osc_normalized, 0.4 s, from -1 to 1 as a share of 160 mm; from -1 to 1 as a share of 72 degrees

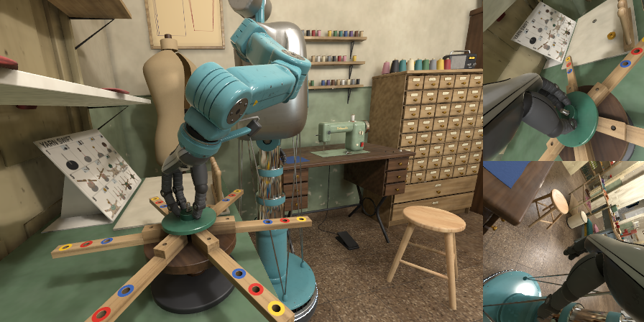R 2 -254 0, 3 28 -96, -100 -4 -4, 96, tips 15 -12 123, 21 106 124, 4 106 125. L 77 689 147, 0 0 -100, -94 35 1, 24, tips 16 -28 124, 24 -67 125, 7 -67 125. Base. Camera -113 1040 329, 23 -95 -24, -97 -22 -5

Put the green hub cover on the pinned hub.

[0.000, 0.000, 0.000, 0.000, 0.000, 0.000, -1.00, 0.000, 0.000, 0.000, 0.000, 0.000, 0.000, 0.000, 0.000, 0.000, 0.002, -0.004, -0.017, 0.000, 0.000, 0.000, 0.39, -0.007, 0.085, 0.020, 0.004, -0.050, 0.010, 0.001, -0.054, 0.013, 0.000, 0.000, 0.000]
